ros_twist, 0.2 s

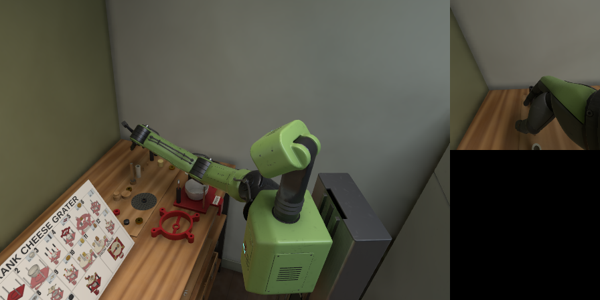R 507 -720 1008, 49 -32 -81, -59 -80 -4, 22, tips 15 21 125, 15 72 125, 7 43 74, -10 40 66. Base. Camera 305 544 1849, -13 -82 -56, -99 10 9

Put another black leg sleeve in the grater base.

twist: {linear: {x: -0.115, y: -0.170, z: -0.060}, angular: {x: -0.14, y: -0.07, z: -0.29}}
gripper: {position: 0.021}
thumb: {thumb_x: 0.000, thumb_y: 0.000, thumb_z: 0.000}
index: {index_x: 0.000, index_y: 0.000, index_z: 0.000}
middle: {middle_x: 0.000, middle_y: 0.000, middle_z: 0.000}
ring: {ring_x: 0.000, ring_y: 0.000, ring_z: 0.000}
cmd_vel: {linear: {x: 0.000, y: 0.000}, angular: {z: 0.00}}
